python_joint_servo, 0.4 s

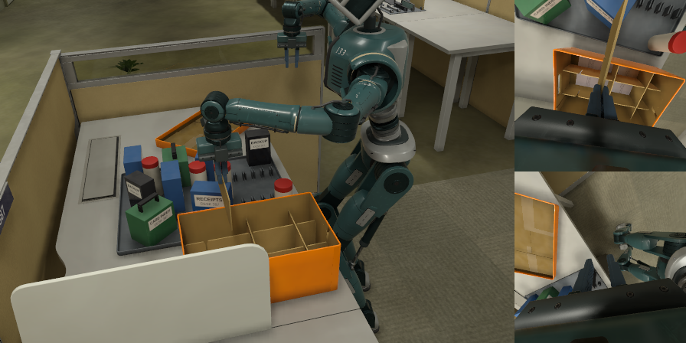R joints 128 76 -104 140 -67 98 -26, 274 -267 319, 1 0 -100, -100 0 -1, 26. L joints 102 71 -96 78 -86 97 -67, 467 492 277, 0 -1 -100, -96 -27 0, 2. Torso joints 399. Base. Camera 294 1526 949, 6 -84 -53, -100 -5 -4
right.servo_j([2.227, 1.328, -1.811, 2.438, -1.175, 1.708, -0.451])
right.gripper.move(0.026)
left.servo_j([1.788, 1.233, -1.669, 1.368, -1.509, 1.687, -1.165])
left.gripper.move(0.002)
torso.move(0.399)
base.move(0.000, 0.000, 0.000)

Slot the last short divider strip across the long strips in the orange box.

left.servo_j([1.737, 1.055, -1.660, 0.807, -1.545, 1.669, -1.543])
left.gripper.move(0.000)
